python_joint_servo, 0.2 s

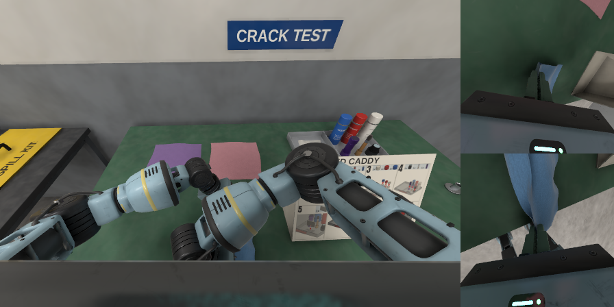R joints 83 -9 -119 100 -100 91 114, 215 2 46, 1 -43 -90, 2 -90 43, 4. L joints 58 24 -74 92 65 -67 -118, 416 10 46, 1 -42 -91, 2 -91 42, 3. Torso joints 515. Base. Head 0 46. Camera 95 0 642, 70 0 -72, 0 -100 0
right.servo_j([1.448, -0.164, -2.071, 1.744, -1.743, 1.589, 1.992])
right.gripper.move(0.004)
left.servo_j([1.010, 0.414, -1.294, 1.602, 1.133, -1.164, -2.059])
left.gripper.move(0.003)
torso.move(0.515)
base.move(0.000, 0.000, 0.000)
head.move(0.002, 0.799)

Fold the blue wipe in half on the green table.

right.servo_j([1.412, -0.228, -2.088, 1.641, -1.733, 1.605, 1.963])
right.gripper.move(0.000)
left.servo_j([0.972, 0.456, -1.281, 1.598, 1.156, -1.105, -2.120])
left.gripper.move(0.001)
head.move(0.000, 0.799)
